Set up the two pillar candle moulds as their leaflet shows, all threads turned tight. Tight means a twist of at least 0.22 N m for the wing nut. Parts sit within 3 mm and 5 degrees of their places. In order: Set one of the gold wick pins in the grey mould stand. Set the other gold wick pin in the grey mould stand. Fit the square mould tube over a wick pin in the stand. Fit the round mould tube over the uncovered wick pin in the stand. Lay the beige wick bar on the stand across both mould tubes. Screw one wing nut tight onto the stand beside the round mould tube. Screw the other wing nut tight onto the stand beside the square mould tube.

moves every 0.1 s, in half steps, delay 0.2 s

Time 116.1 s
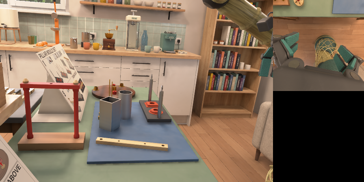C516 R585525370500600500514500599112e579462490

hold
R493502508
R483504519
R462508539500504500500
R441512563500510500500
R424514581500516500500
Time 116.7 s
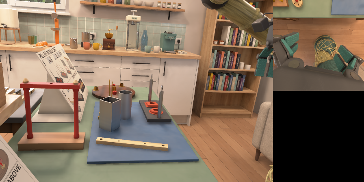C516 R581526374500600500516500599112e579463495

R418516587500518500460
R415518589500520500460
R415518589500522500460
R416518591501524502460
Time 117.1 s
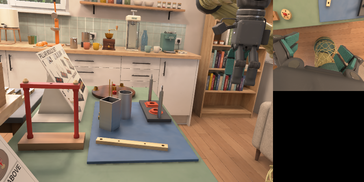C516 R564529392500600500528500596101e579467512

R416518591503526501460
R415518589503526501472
R415518589500526500500
R416516591500526500500
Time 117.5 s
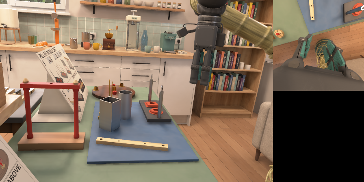C516 R546533412500600500546500589032e581471527

R416516591501528502500
R416518588501528502500
R415518586501528502500
R415518589503528501500
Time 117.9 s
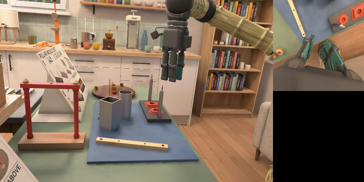C516 R527537431500600500563500578032e583476538

R415518589503528501500
R416516588501526502500
R415516589501524502500
R415518589501524502500
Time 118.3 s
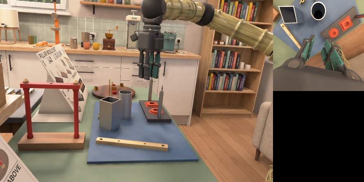C516 R509541451501600500577499564032e584480544

R415520586501524502500
R415518586501522502500
R415520586501520502500
R425522579501516502500
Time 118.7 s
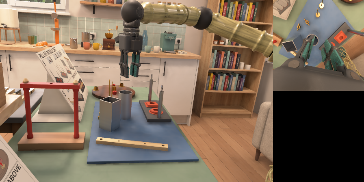C516 R491545470501600500587499549032e584485546

R438522565501512502500
R455520543501508502500
R475520521501504502500
R490514506
